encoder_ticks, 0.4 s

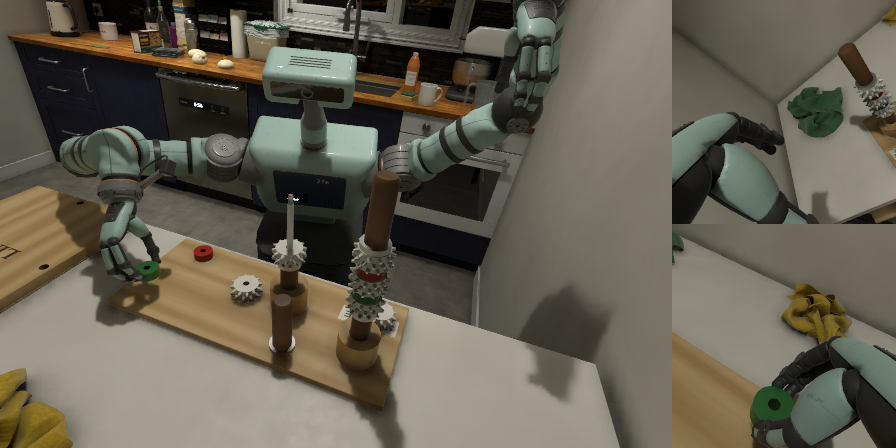R joints 82 86 -31 118 106 -87 101, 582 -216 949, 8 45 -89, 98 -18 0, 30, tips 13 16 104, 17 59 105, 4 59 105. L joints 165 76 -77 67 160 -152 91, 493 305 1260, 0 0 -100, -100 0 0, 81, tips 13 10 103, 18 -89 104, 3 -90 105. Torso joints 73. Base. Camera 1020 103 1360, -84 -2 -54, -8 99 8
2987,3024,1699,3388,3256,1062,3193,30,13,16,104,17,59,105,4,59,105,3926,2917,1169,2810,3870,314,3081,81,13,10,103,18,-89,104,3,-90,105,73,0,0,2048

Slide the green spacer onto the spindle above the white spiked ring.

3221,2896,1599,3347,3321,886,3366,15,14,33,100,17,46,101,4,54,103,3926,2917,1169,2811,3871,314,3082,81,13,10,103,18,-89,104,3,-90,105,73,0,0,2048
